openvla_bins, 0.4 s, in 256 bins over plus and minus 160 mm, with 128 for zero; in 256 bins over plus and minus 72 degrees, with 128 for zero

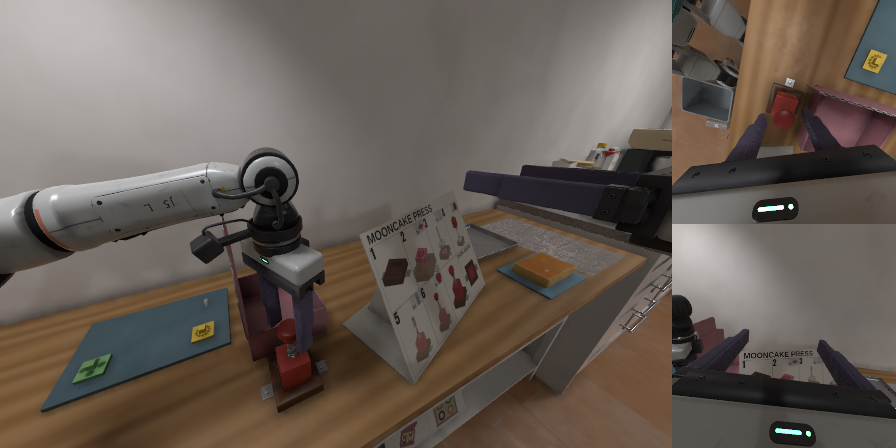R 233 -64 306, -48 -30 82, 88 -17 45, 128. L -79 177 377, 0 91 42, -78 -26 57, 66. Base. Camera 456, 0 -91 -42

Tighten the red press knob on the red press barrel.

128 128 128 128 128 128 255 129 97 108 128 126 127 132 128 128 128
